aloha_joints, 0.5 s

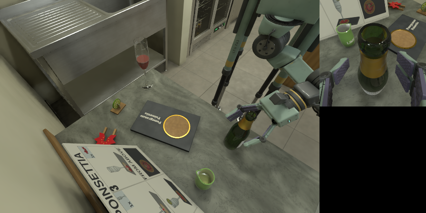R joints -79 63 57 134 92 79 -2, 670 16 970, 58 -55 -60, -68 -73 1, 86. Torso joints 608. Base. Camera 1008 -44 1434, -49 -35 -80, -53 85 -4
[-1.387, 1.092, 0.993, 2.331, 1.609, 1.378, -0.042, 0.72, 0.608, 0.000, 0.000, 0.000]

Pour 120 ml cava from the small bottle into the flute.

[-1.419, 1.037, 1.055, 2.352, 1.663, 1.370, -0.005, 0.65, 0.608, 0.000, 0.000, 0.000]
